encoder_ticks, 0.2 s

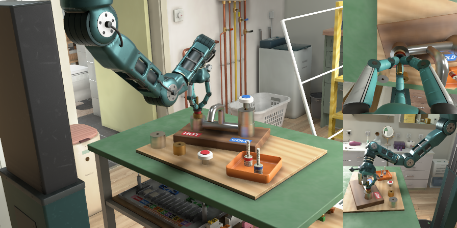R joints -9 40 78 35 -96 129, 590 147 139, 1 0 -100, -32 -95 0, 5, tips 0 -10 151, 8 5 151, -11 6 151. Torso joints 757. Base. Camera -512 -925 631, 63 70 -32, 73 -68 -6
1941,2506,2941,2443,961,3511,5,0,-10,151,8,5,151,-11,6,151,757,0,0,2048

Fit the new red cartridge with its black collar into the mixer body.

1942,2501,2913,2440,981,3497,0,0,-5,148,0,0,146,-3,1,146,756,0,0,2048
